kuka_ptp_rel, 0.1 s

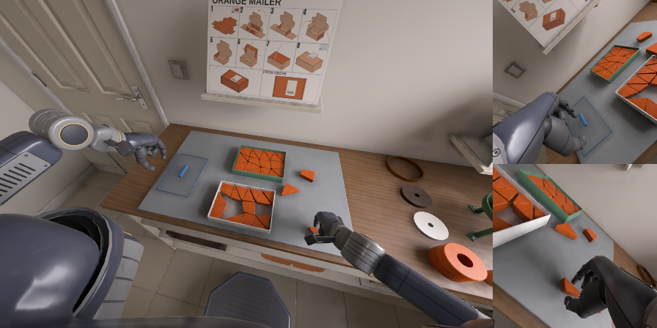R joints 83 60 -130 123 9 -57 62, 365 -192 41, 1 0 -100, 99 12 1, 14, tips 15 26 124, 16 67 126, 6 44 74, -10 40 66, -21 39 60. L joints 105 91 -81 116 94 -60 2, 383 379 264, 0 0 -100, -98 17 0, 22, tips 15 -21 125, 15 -73 126, 6 -43 74, -10 -40 66, -21 -39 60. Torso joints 662. Base. Head 13 50. Camera 107 18 669, 63 14 -77, 23 -97 0

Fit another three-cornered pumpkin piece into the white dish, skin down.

R: PTP_REL {A1 0.02, A2 -0.03, A3 -0.05, A4 -0.03, A5 -0.06, A6 0.03, A7 0.02}
R: GRIP(8.1)
R: SET_thumb({thumb_x 0.0, thumb_y 1.6, thumb_z 0.0})
R: SET_index({index_x 0.0, index_y -1.5, index_z 0.1})
L: GRIP(22.2)
